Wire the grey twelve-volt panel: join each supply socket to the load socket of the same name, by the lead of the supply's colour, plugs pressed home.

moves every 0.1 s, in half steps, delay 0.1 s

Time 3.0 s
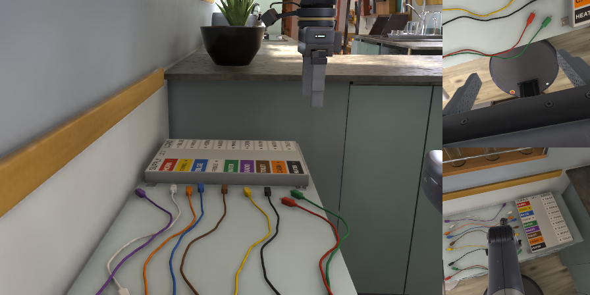C516 R540535450500600500505500600110e608429437

hold
B500495500
B500482500
B501467500
B501455500
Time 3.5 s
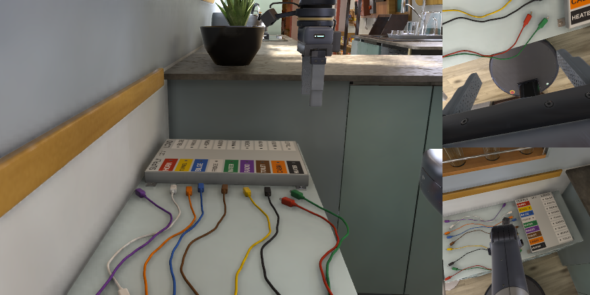C516 R540535454500600500504500600110e608429440

B501450500
B501452500
B501462500
B501477500
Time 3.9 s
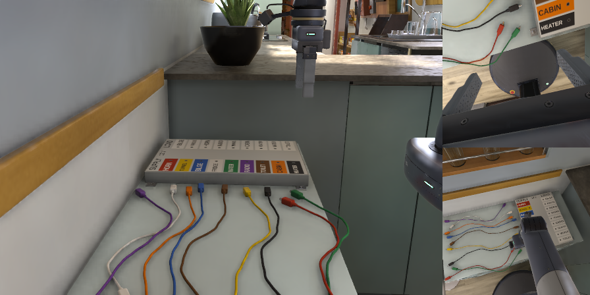C516 R541535476500600499505501600110e609429461

hold
hold
hold
hold
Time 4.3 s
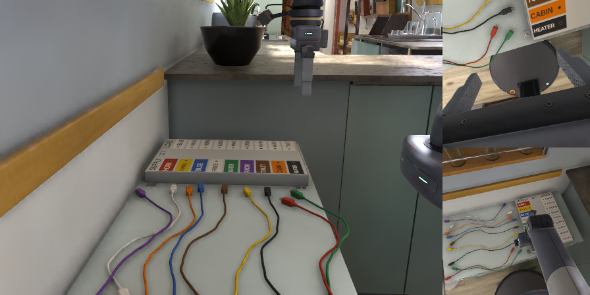C516 R541535479500600500504500600110e609429466

hold
R498500502506492499460
R494500501512480498460
R486500502521468493460
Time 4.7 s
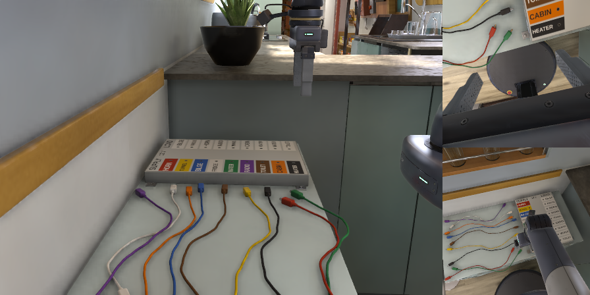C516 R540535479500600503500497600102e609429466

R479500503530458490460
R473502503532454486460
R469502504530452484460
R467502504531454480460
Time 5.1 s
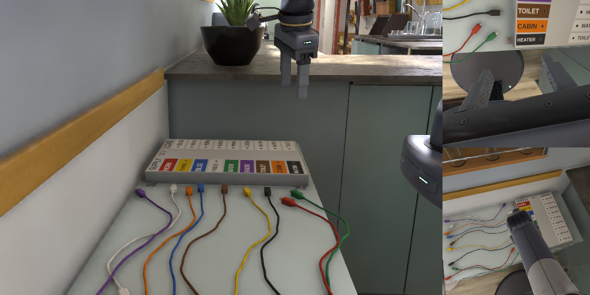C516 R535536480505597525468478592066e603430464

R465502504531456478461
R465502504530456474500
R467500504528458471500
R467500504528458469500
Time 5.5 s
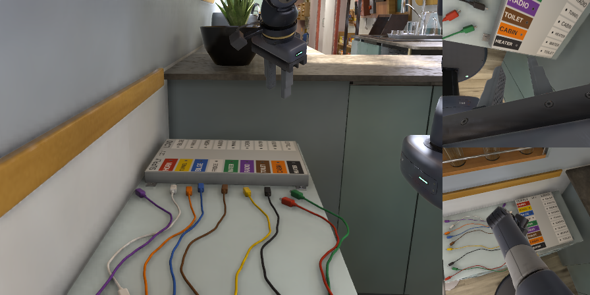C516 R528536480509587548435469569030e591434461

R467502504528460467500
R469502504529462463500
R471500502529466461500
R477498503527468461500
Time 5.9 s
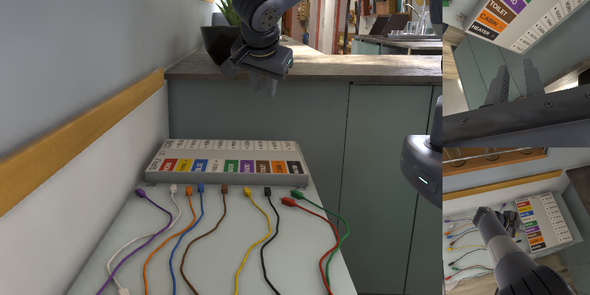C516 R520537481513571569411478540023e578440455

R481500504525470461500
R488500502520478468500
R494498501513486477500
R500498502505494489500
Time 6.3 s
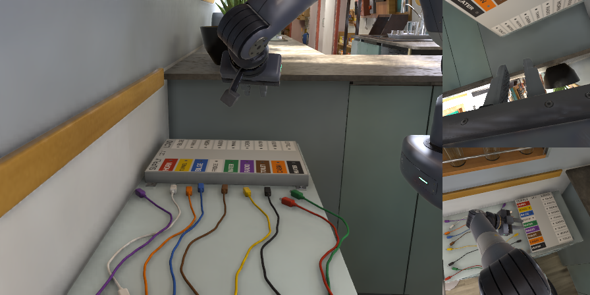C516 R517537481515555582402498519023e569447450

hold
hold
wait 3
R504498502
hold
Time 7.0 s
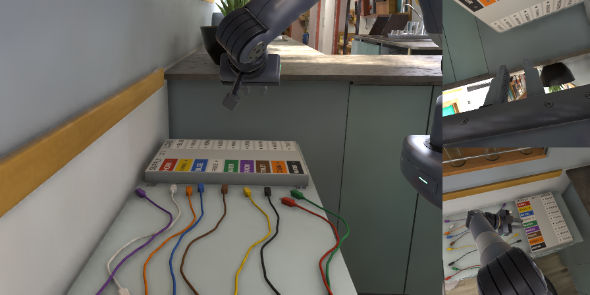C516 R517537481515553583402501517023e568448449

hold
hold
R502504500
R502516500e500518500
R502534500e500536500
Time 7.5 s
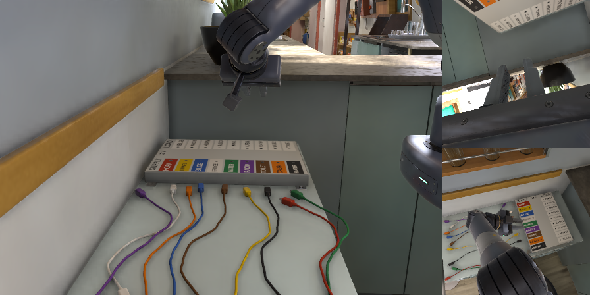C516 R517537481515553583402501517023e568448449

R500544502e500544500
R500546502e498544500
R502542502e500542500
R502530500e506536501
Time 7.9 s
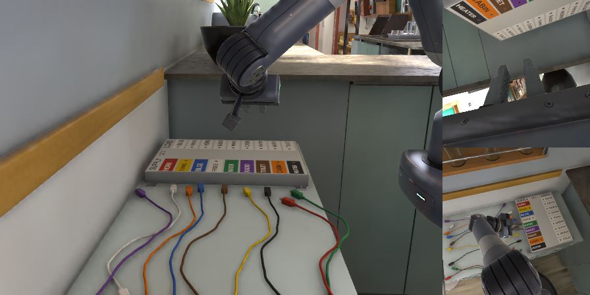C516 R517547481515553583402501517023e567457449

R502512500
hold
hold
hold
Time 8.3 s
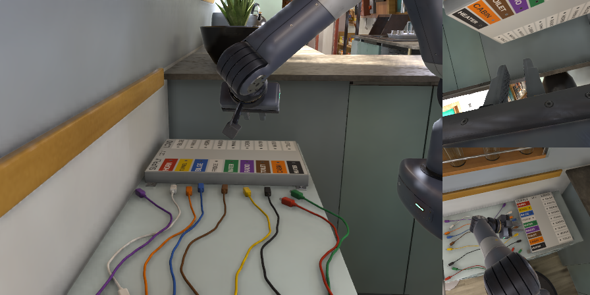C516 R517550481515553583402500517023e568462449

hold
R488500498498498500500
R473500492498494502500
R448502483496490501500
R424508476492488501500
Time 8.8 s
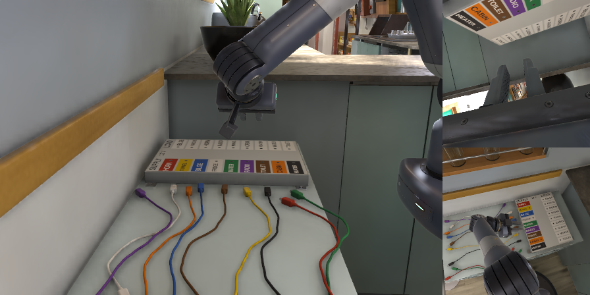C516 R514550480513554583401500516023e567462449

R413540473492488501500
R414572475492486501500
R434598480492486501500
R455606486492486503500
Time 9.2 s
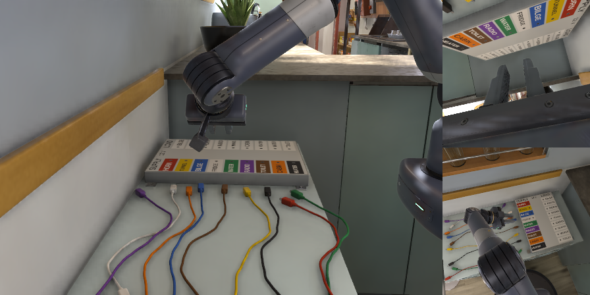C516 R496559475506559581400501506023e557473446

R471596490492486503500
R481576494492486501500
R488550497494488501500
R494528499496492501500
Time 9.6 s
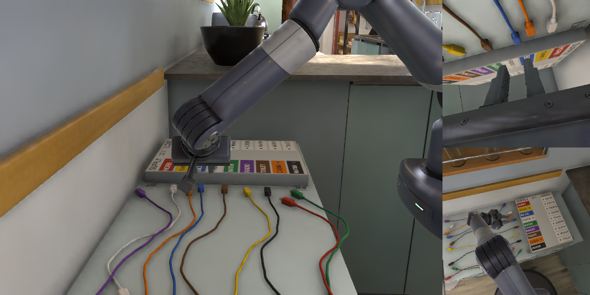C516 R488579472498563578400500497023e549484444

R498512500
hold
hold
hold
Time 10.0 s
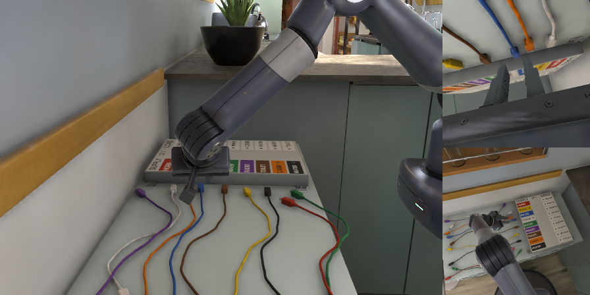C516 R487583472495564576400500493023e548485443

R503500510
R501502524
R501508542
R503514553
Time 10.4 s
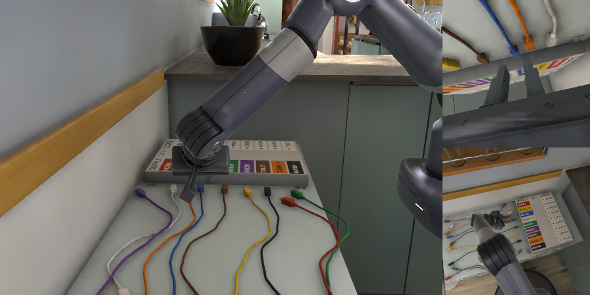C516 R487583475494565576400499493023e548485445

R502524545
R502530529
R500526514
R501516506
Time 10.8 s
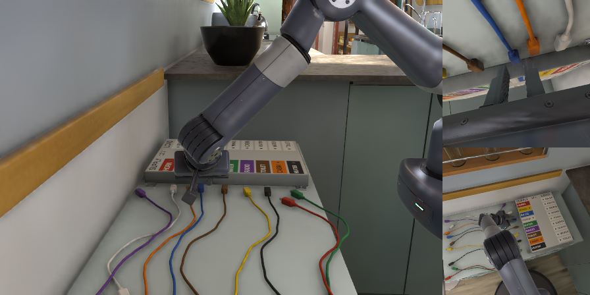C516 R487589483495564576400500493023e546487449

hold
hold
R502498500498500500477
hold
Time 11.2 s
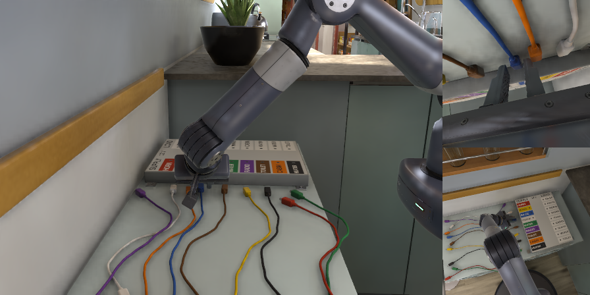C516 R487591483495565576400500493022e545489449

hold
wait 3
R500496500
R500492500
R502484498
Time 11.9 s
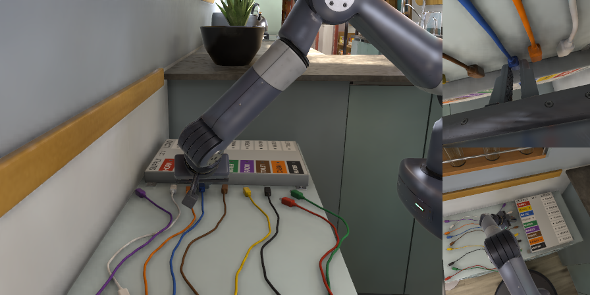C516 R487591483495565576400500493013e545489450

R502478496500502502500
R501474492499504504500
R501470492499508510500
R501466492496522528500
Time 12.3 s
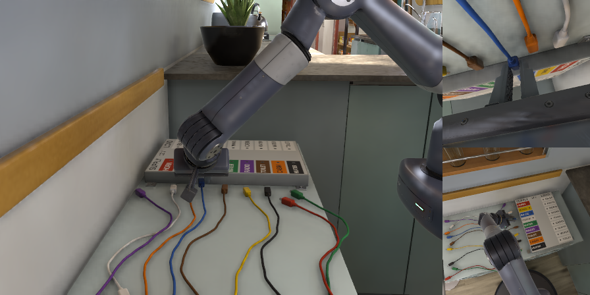C516 R487587482495565576400498495013e546486449

R503468494492536547500
R502468496490548561500
R504468501489556569500
R505470511487560571500
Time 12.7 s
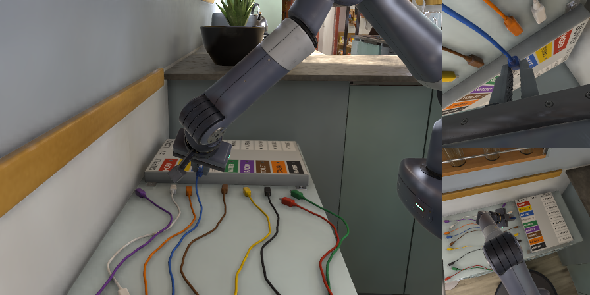C516 R487580481493567574408467520013e550481450

R506476519485560571500
R507486527485560569500
R508494531485560567500
R508500533483562568500
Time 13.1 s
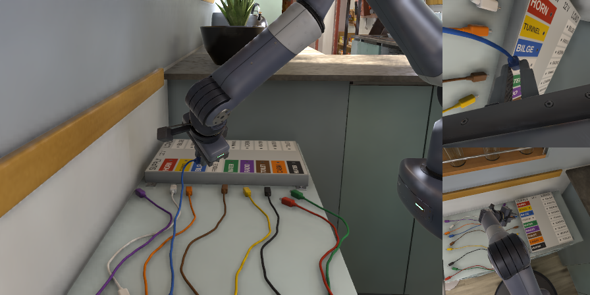C516 R488575484489570571454434559013e554475453

R508504531481562568500
R506504531481564566500
R504504531481564566500
R504504533480564564500
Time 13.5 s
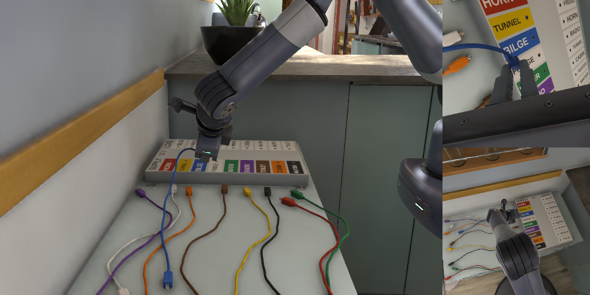C516 R489576491486573567521436574013e555472458

R502504533480564562500
R500504532478566562500
R500504530478566562500
R498502532482554550500
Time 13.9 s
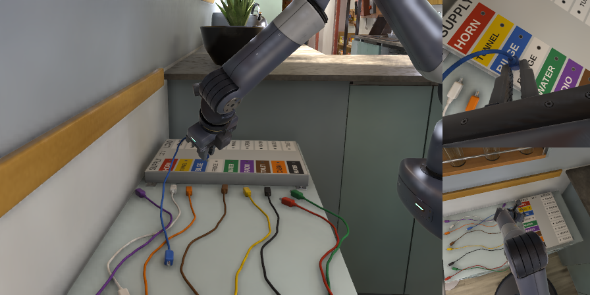C516 R489577498483576563577471556013e556471463

R494502531488538535500
R494502531494522519500
R494502531
R492502529500500502500
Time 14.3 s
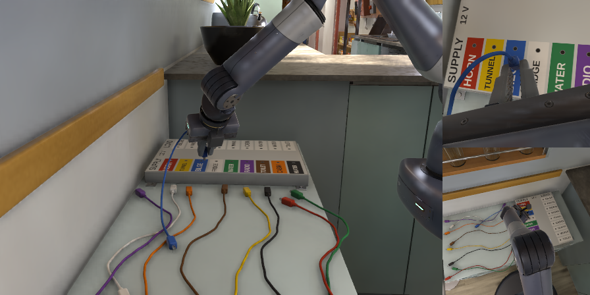C516 R488578505481577561595499530013e557471467

R492502527
R495502524
R498500518
R498500512
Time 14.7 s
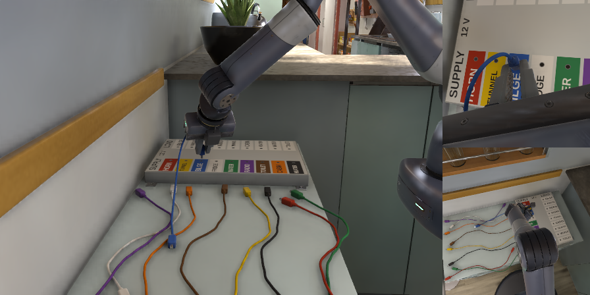C516 R486579511481577560595500530013e555472470

R499500508
hold
hold
hold
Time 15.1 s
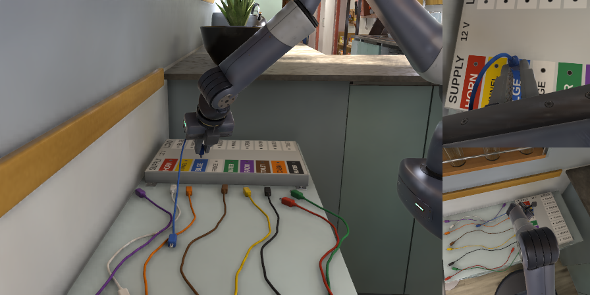C516 R485579512481577561595500530013e555473471

hold
hold
R500496498
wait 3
R502506502
R504514502
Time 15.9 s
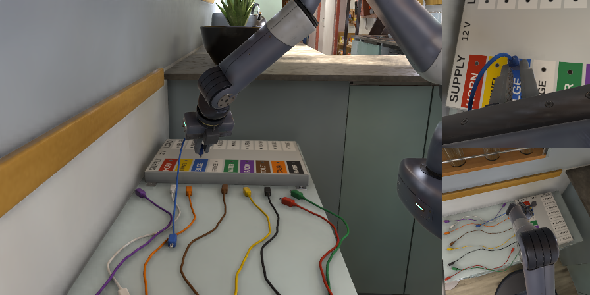C516 R485579512480577561595500530013e555473471

R504514502
R502512500
R502514498
R502516498
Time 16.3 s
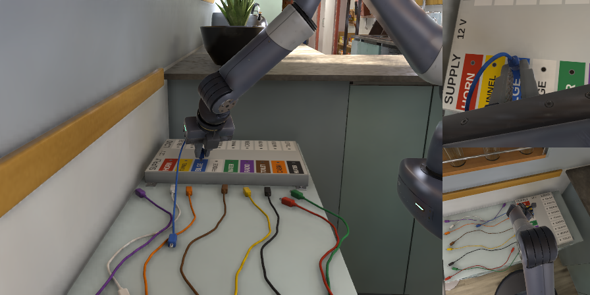C516 R485582512480577561595500530013e554474472

R504514499
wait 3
R502506500
hold
R502510500
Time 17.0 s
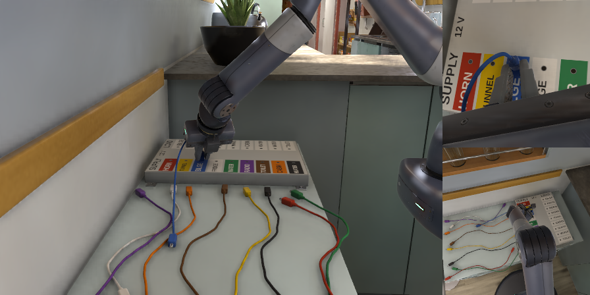C516 R485583512480576561595500530013e553475471

R502512500
hold
hold
R502508500
R502502500
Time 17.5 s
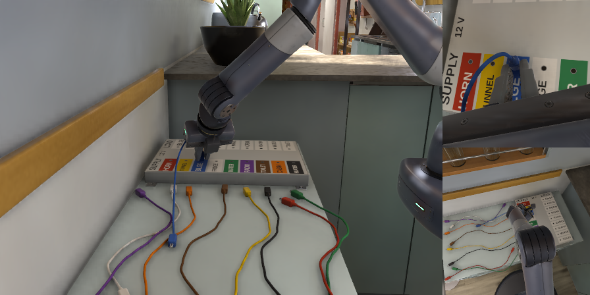C516 R485583512480576562595500530013e553476471

R502500500
R502498500
hold
hold
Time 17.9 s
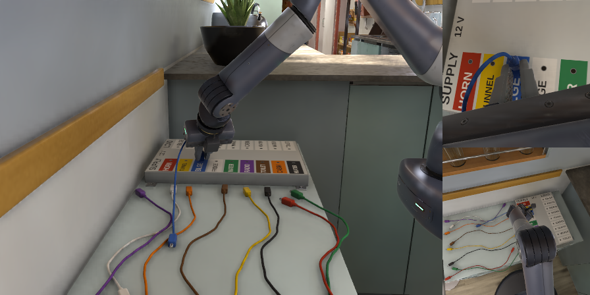C516 R485583512480577561595500530013e553475472

R502498500500502500510
R502498500500502500505
hold
hold
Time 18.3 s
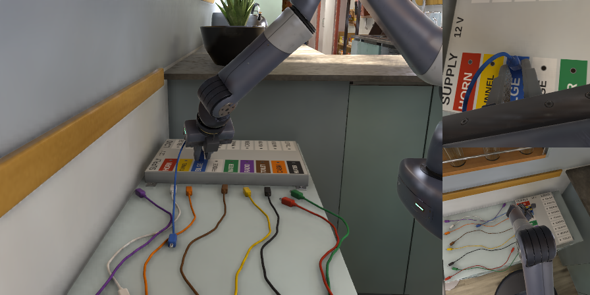C516 R485583512481577561596500530018e553475471

R502496498
R503492492
R506484481
R512474471
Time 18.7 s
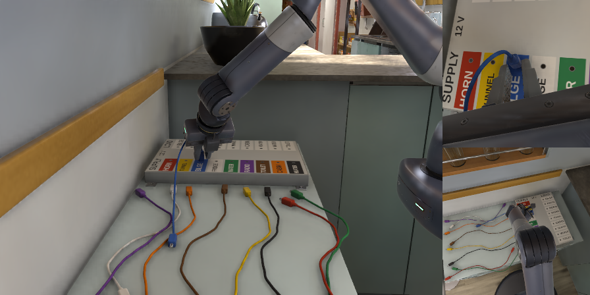C516 R486582511481577561596500530018e553475471

R513468457494500499500
R513466443486500500500
R509472433476502501505
R503482426464504499500
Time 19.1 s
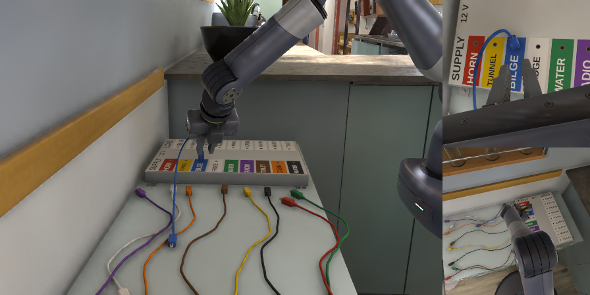C516 R488576501481581555596502529018e558469467

R497494425454504498500
R491502424452504498500
R488506422452504498500
R488510422450504496500
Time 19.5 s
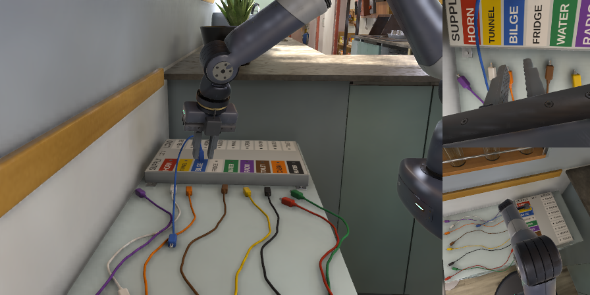C516 R487575484483595527596510524023e562465466

R487512426450506496500
R485514426452506496500
R484512423452506494500
R485514426451504492500
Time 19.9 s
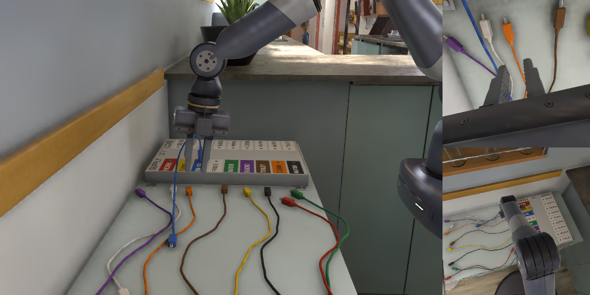C516 R484577467487599493598514516023e560468468

R485514426451504492500
R483514425453506490500
R485514428453506490500
R487514432451504490500
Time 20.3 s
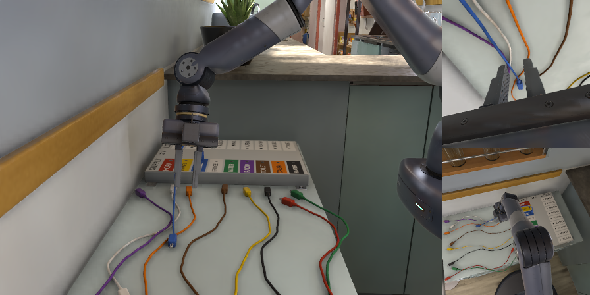C516 R480580450493591459599511508023e553475469

R488512438451504488500
R490510450453504486500
R494506465461502489500
R497502479471500492500
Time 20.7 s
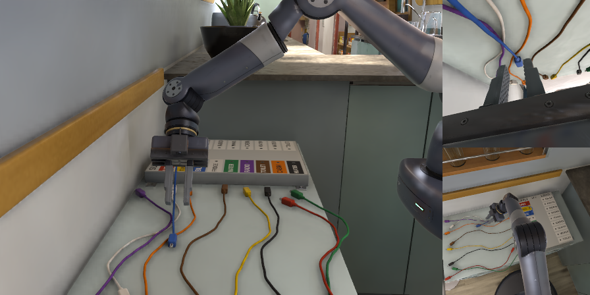C516 R477583438500572431600503503023e545487472

R500500488480500495500
hold
hold
hold
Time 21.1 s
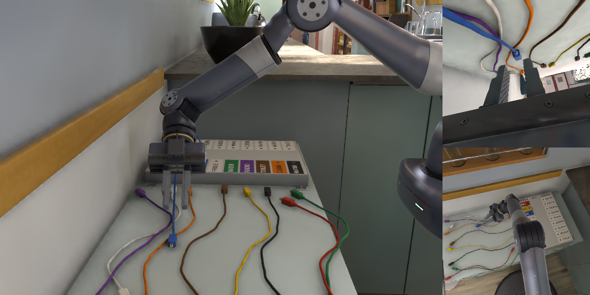C516 R477583436502564423600501503023e542493474

hold
R501500492
R502502482
R502504466
R502506454
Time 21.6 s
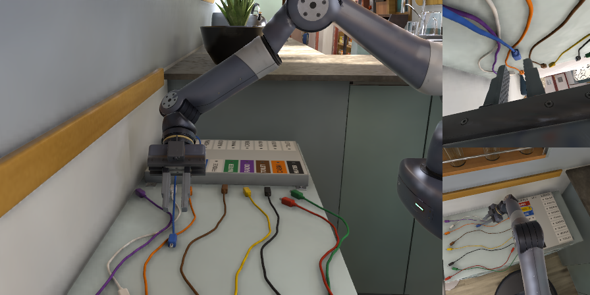C516 R477583433502564423600500502023e542493473

R502512450
R502518454
R500522466500502500500
R501524480
